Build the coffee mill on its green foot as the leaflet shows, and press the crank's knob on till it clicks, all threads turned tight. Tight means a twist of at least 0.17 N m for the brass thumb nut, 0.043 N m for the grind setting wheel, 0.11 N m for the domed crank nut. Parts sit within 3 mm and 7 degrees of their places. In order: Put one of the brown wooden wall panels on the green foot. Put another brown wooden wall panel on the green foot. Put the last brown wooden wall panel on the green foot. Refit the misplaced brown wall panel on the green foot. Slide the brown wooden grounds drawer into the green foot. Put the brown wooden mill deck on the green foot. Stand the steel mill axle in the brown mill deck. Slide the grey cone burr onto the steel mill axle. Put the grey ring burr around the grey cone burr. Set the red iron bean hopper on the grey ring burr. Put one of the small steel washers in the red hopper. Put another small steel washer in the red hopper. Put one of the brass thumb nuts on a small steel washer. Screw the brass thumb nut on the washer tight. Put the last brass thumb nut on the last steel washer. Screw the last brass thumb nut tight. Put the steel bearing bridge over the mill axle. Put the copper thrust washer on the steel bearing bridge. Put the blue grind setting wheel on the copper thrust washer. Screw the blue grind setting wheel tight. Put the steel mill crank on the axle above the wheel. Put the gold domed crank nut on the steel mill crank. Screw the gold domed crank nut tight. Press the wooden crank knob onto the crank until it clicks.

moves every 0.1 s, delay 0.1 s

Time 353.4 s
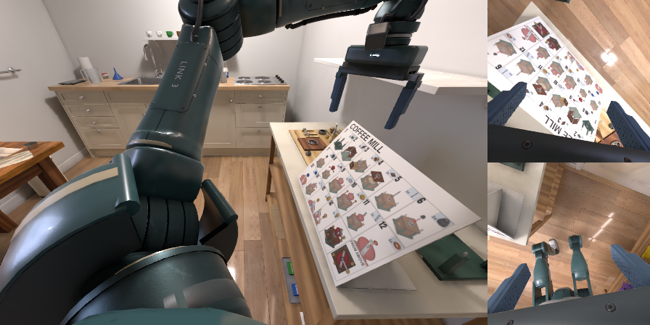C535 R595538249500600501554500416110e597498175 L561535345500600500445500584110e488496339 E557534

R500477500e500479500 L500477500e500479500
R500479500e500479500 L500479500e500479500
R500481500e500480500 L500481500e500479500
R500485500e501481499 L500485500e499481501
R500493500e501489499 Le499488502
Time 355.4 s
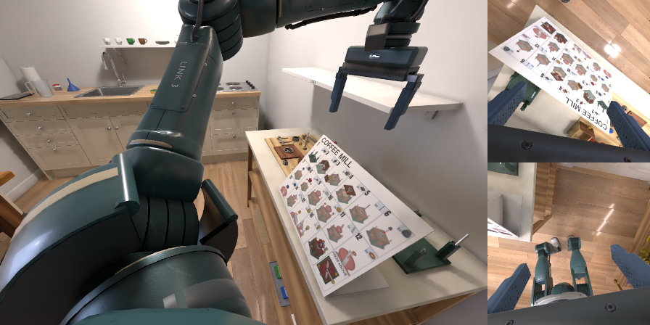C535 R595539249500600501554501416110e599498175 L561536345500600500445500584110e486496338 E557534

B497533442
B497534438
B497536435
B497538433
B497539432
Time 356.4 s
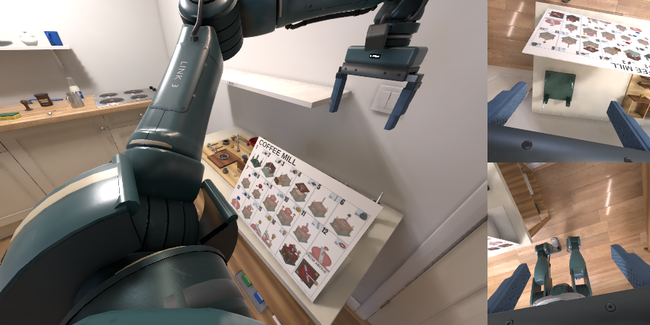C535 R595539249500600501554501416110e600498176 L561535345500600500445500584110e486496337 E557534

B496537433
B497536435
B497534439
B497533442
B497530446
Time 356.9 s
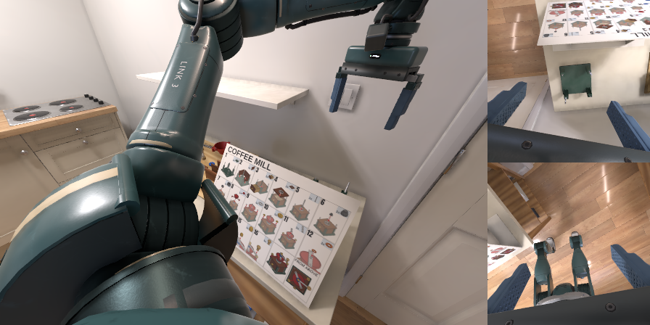C535 R595539249500600501554500416110e599498175 L561536345500600500445500584110e486496337 E557534

B497527451
B497524456
B497522461
B498519466
B498516472
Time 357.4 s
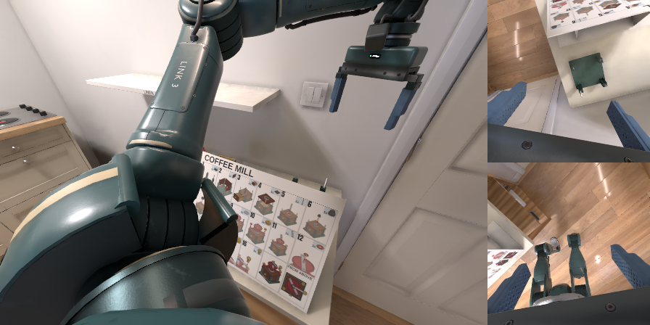C535 R595539249500600501554500416110e598498175 L561536345500600500445500584110e487496338 E557534

B498512479
B499508485
B500505491
hold
hold
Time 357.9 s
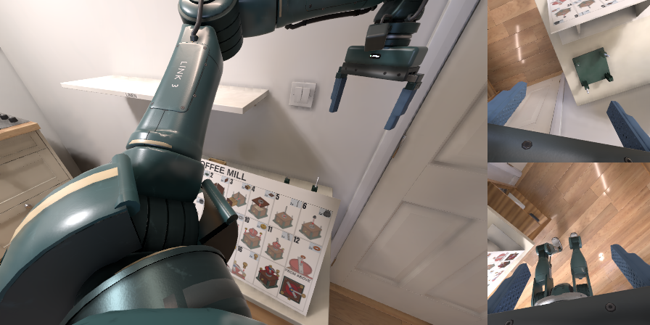C535 R595539249500600501554500416110e597498175 L561536345500600500445500584110e488496339 E557534

hold
hold
hold
L496512500499500498500
L491526501497501494460
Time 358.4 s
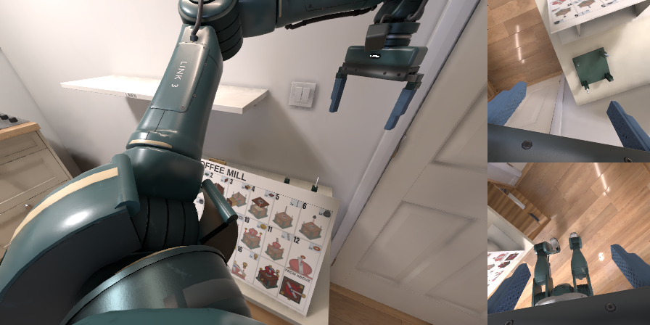C535 R595539249500600501554500416110e597498175 L561536345500600500445500584110e488496339 E557534

L487539502495502487460e461532527
L484545502493503481460
L481547503493503475460
L479543504494502472460
L472538507498499473460
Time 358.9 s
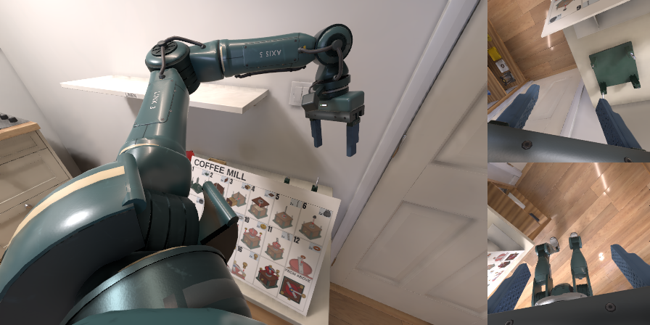C535 R595538249500600501554500416110e597498174 L553558346532594490453525585073e465513351 E557534

L466532510501495476460
L460524513504491481465
L455518517505488486500
L452512521503486491500
L450509524501485496500e469554462
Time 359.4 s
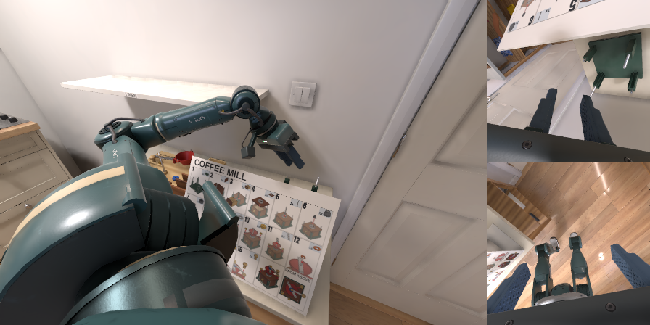C535 R595538249500600501554500416110e597498175 L532572353564577502453538580028e429551344 E557534

L449505525499484499500
L448503526496483501500
L447502526494482503500e486520474
L447502526493481504500e491515480
L448502526491480504500e493509484
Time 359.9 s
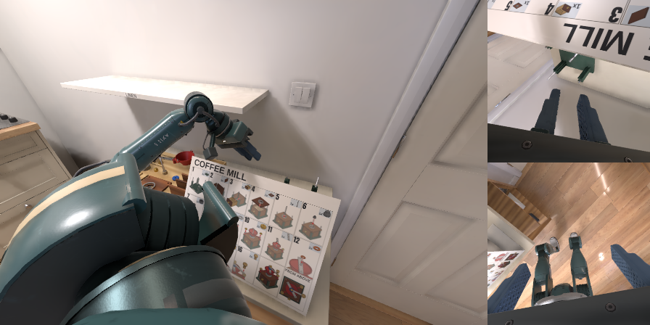C535 R595539249500600501554500416110e597498175 L504575366562576518432541560025e416572325 E557534

L448504526490480504500e493504487
L447507525489479504500e493501489
L447510525488478504500e494501490
L448514523487478503500e494500490
L450519521487477502500e494500490
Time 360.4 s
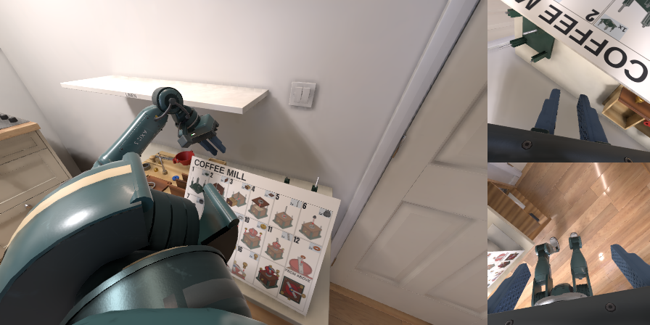C535 R595539249500600501554500416110e597498175 L476579379549584523413545521025e412575317 E557534

L453525518486477500500e495502490
L457528516486477499500e496502491
L461531514485477499500e497502493
L465533512485478498500e499501496
L470533510485479498500e500501499
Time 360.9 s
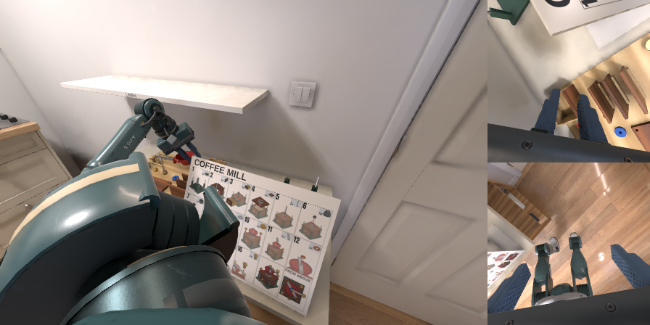C535 R595538249500600501554500416110e597498175 L453593387541589519415544472025e410576312 E557534

L474532509484479498500e501499503
L479530509483478500500e502497507
L484527509483479501500e504495511
L489524508484479503500e505493515
L493520509484480505500e507490519
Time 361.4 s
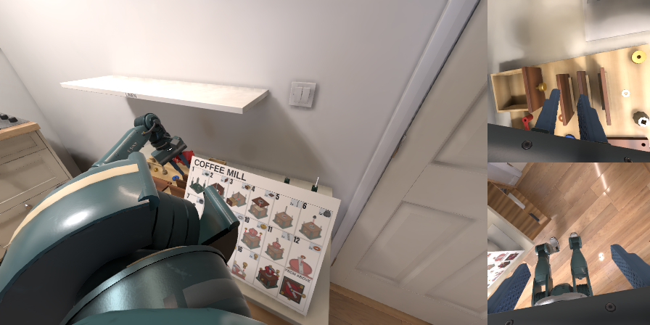C535 R595539249500600501554500416110e597498175 L441609391537593506436530430025e411575315 E557534

L498516511484481508500e510487525
L503512514485482509500
L508506516489487507500
L510500515493492504500
L507498509497496502500
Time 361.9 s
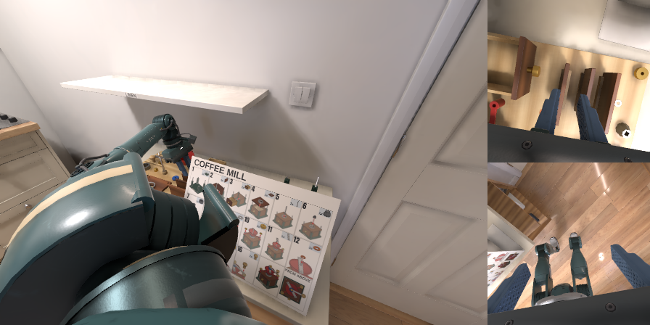C535 R595539249500600501554500416110e597498174 L442616398525596490458502409025e417568328 E557534

L503499504
hold
hold
L499512499
L497523499500501501500e502508498
L497526499
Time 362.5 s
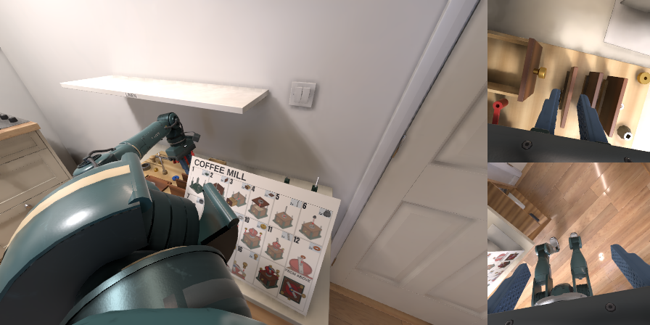C535 R595539249500600501554500416110e597498175 L443617400524597490461500408025e419565331 E557534

L499521500
L499513500
hold
hold
L500499500500500500475
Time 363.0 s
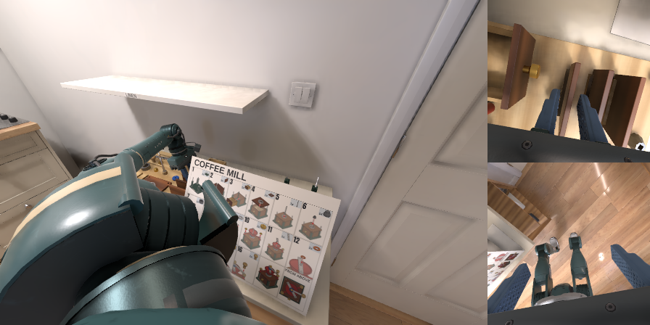C535 R595539249500600501554500416110e597498175 L442626400523597489460499408025e420568331 E557534

hold
hold
hold
hold
hold
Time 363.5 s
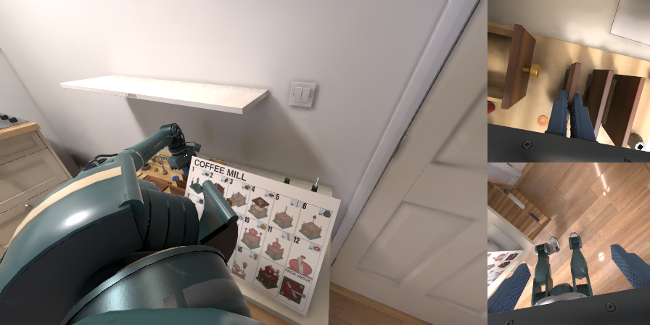C535 R595539249500600501554500416110e597498175 L442626400523597489460499408006e420568331 E557534

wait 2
L500490500
L501482500501500499500
L503483499503498497500
L505488497506497493500
L512482490511496490500e486522470
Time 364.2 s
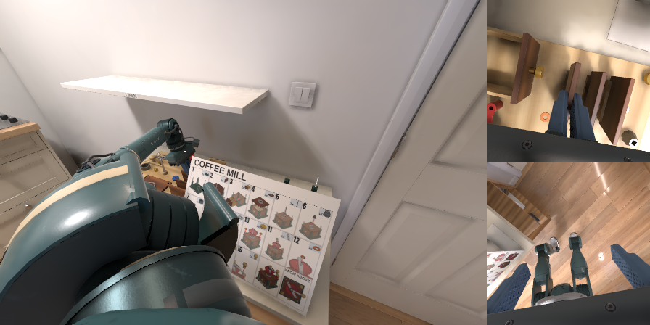C535 R595539249500600501554500416110e597498175 L443620399526596493462504408006e418567330 E557534

L518470483515495489500e484527461
L521460479515497491500e487521465
L523456478512500494500e491512475
L525455477510502497500e495506485
L526456477509503499500e497502492
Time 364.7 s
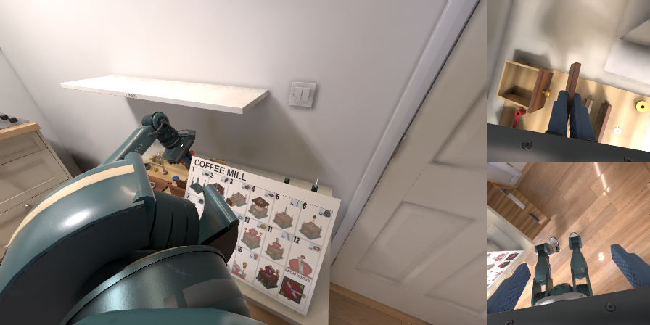C535 R595539249500600500554500416110e597498175 L453602390540590518468531410006e411577314 E557534

L528458476508505500500e499499498
L530461475507506501500
L534464475506507502500e495485506
L537468474506508502500e496481511
L540472473505510502500e501484516
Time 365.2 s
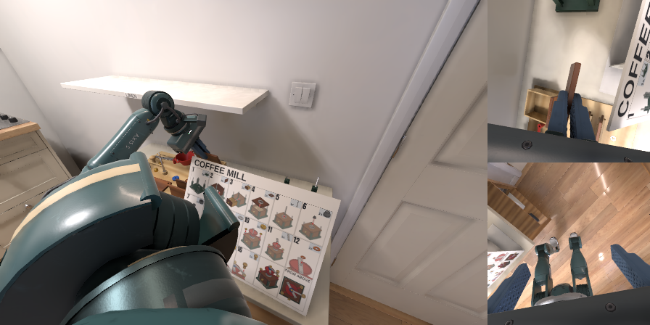C535 R595539249500600500554500416110e597498175 L469580377540588527459543419006e410575313 E557534

L543477474505511503500e508487523
L546482475504513504500
L548487475503515505500
L550492477501516506500
L551495481500518507500
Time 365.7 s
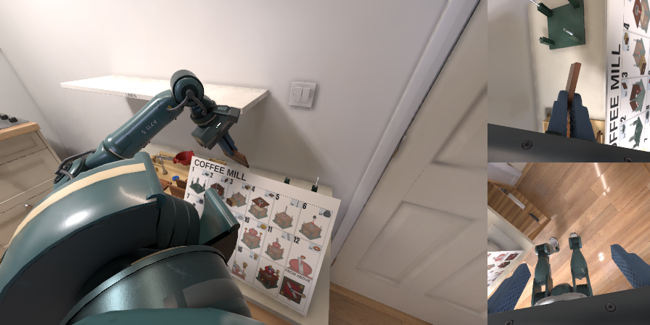C535 R595539249500600500554500416110e597498175 L493570364539589525439545435006e413565325 E557534

L552498486499520509500
L552501490498522510500
L553504496496524511500
L552507502494526512500
L550510508493527512500e562464526
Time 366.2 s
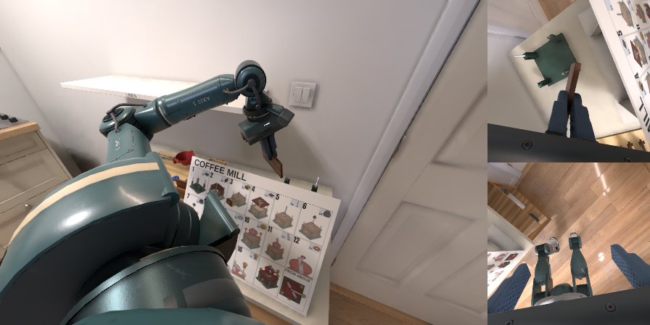C535 R595539249500600500554500416110e597498175 L522570359528596506411528464006e433544346 E557534

L549512511493527512500e565467519
L549513513494527511500
L548515514494527510500
L547519514494526509500
L544521514494524508500e574497494
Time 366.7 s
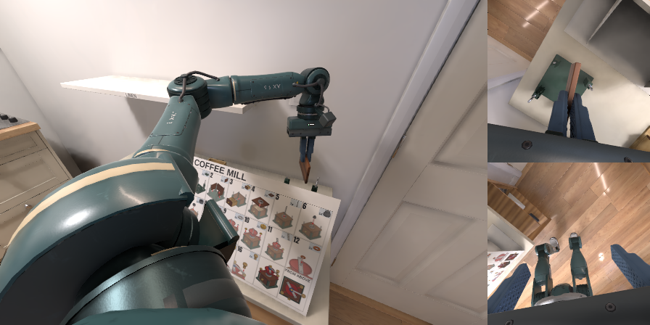C535 R595539249500600501554500416110e597498175 L548577365504599485401506511006e469529356 E557534

L537524512495521506500e565504490
L529525510496516504500e550511488
L516525507498510502500
L507522505
L501513502500501500500
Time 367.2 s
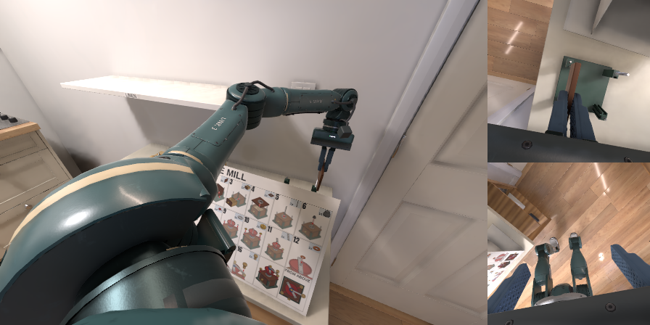C535 R595539249500600500554500416110e597498174 L563590369489597478408499539006e500532352 E557534

L500504501
hold
hold
L500508500
L500517499499500500500
L500522499
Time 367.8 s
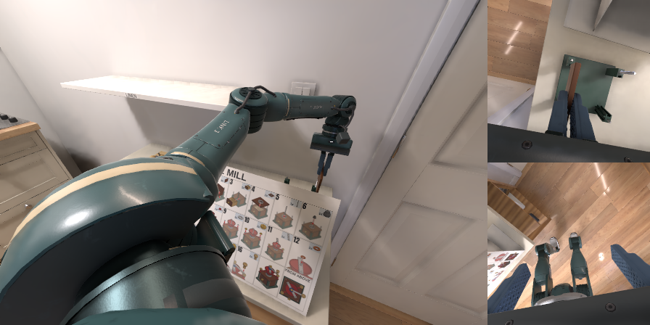C535 R595539249500600501554500416110e597498175 L564594370489597477408499539006e501534352 E557534

L500523499
L500521500
L499517500
L500512500
L500508500
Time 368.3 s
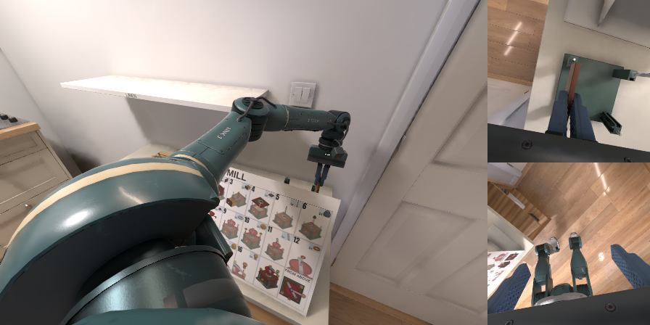C535 R595539249500600501554500416110e597498175 L564605369489597477408499539006e502539352 E557534

L500506500
L500506500
hold
hold
hold
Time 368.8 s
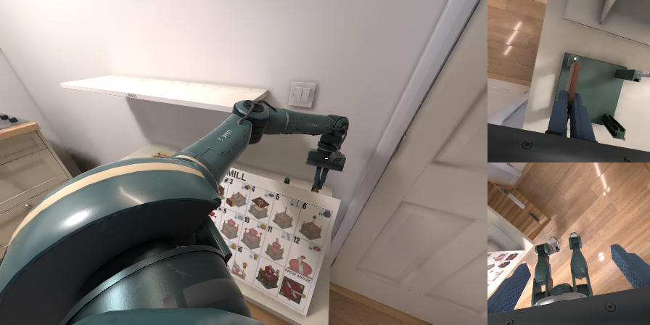C535 R595539249500600500554500416110e597498174 L564608369489597477408499539006e502541352 E557534

L500509500
L500519500
L500527500
L501528500
L500525500
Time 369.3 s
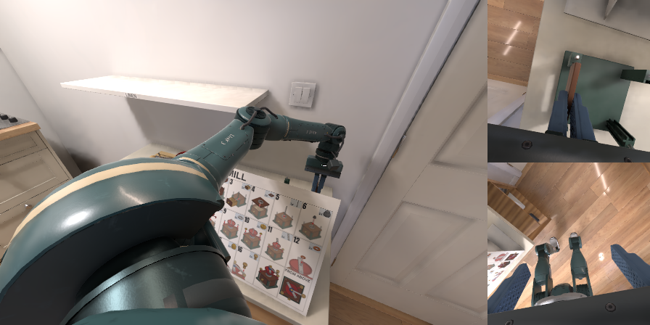C535 R595539249500600500554500416110e597498174 L564617369489597477408499539006e503545352 E557534

L500520500
L500512500
L500506500500500499512
hold
L500501500
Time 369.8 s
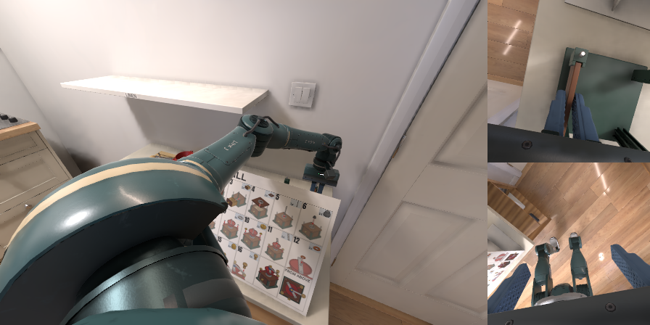C535 R595539249500600501554500416110e597498175 L564624369490597477408500539016e505549351 E557534

hold
hold
hold
L500489500
L499478500
Re500500501 L498466499502501502500e494477503
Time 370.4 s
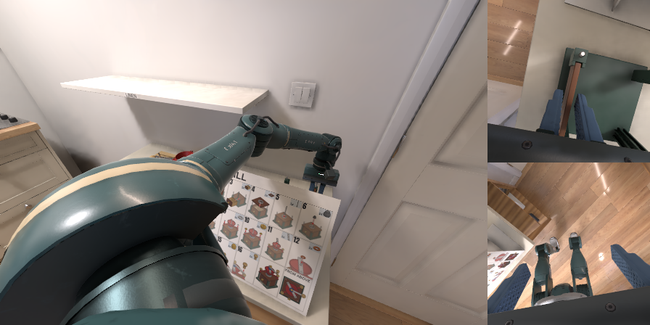C535 R595539249500600500554500416110e597498174 L564623369490597477408500539018e504549351 E557534

L495459497505502503507
L488454494510502505500
L479453492514502506500
L469457489516500504500
L461464488516497500500
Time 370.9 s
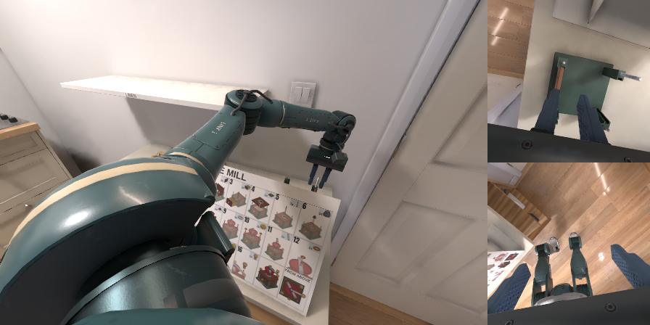C535 R595539249500600500554500416110e597498175 L559601367483598491410488541025e496534353 E557534

L456472489513493493500
L453478490509489487500
L451483493505486483500
L450485496503484481500
L450487499502482481500
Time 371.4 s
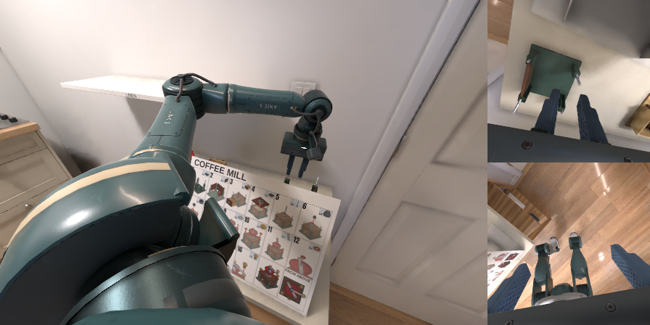C535 R595539249500600501554500416110e597498175 L535586362498599511403496524025e461530356 E557534

L449487501501480482500
L448486505500479484500
L448486509501478486500e448549463
L448486513502476487500e462548462
L447486516502475488500e471543462
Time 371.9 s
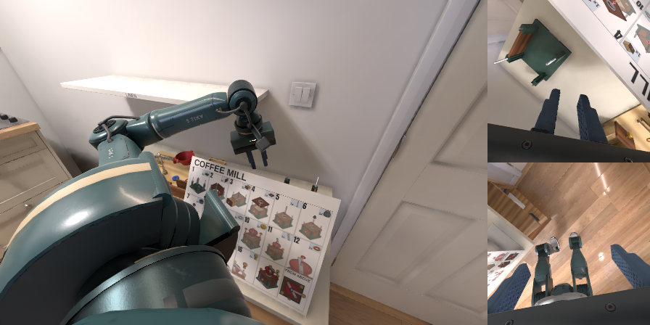C535 R595539249500600501554500416110e597498175 L508579363525595520404527489025e425552341 E557534

L447488519502475489500
L447490522502475489500e478525462
L447494526502474489500
L448499529501474490500
L450506531500475491500e492516475
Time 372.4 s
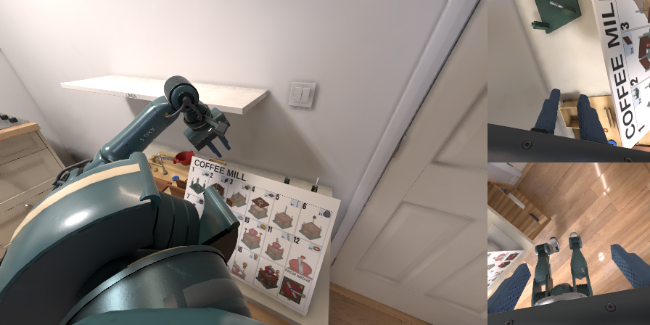C535 R595539249500600501554500416110e597498175 L480573373532587537428548450025e412570320 E557534

L453514531498476494500e495513481
L456525528495479499500e496506488
L460535523492482504500e496499493
L464544516490485510500e497495498
L468549510488489515500e497489503
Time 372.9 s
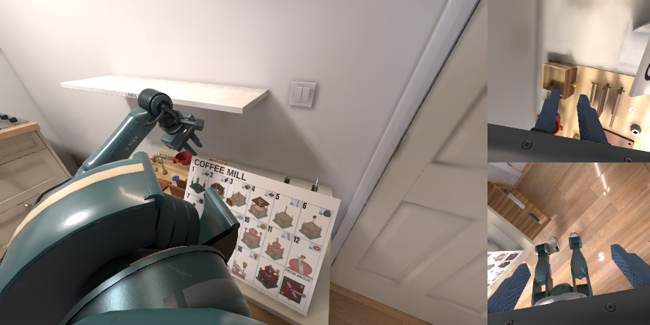C535 R595538249500600501554500416110e597498175 L455583387521588542457547423025e409575311 E557534

L472552504486492518500e498485509
L475553501485494519500e500483514
L479549500485496518500e504486518
L483541501487498516500e507487520
L488527503491500511500e507490517
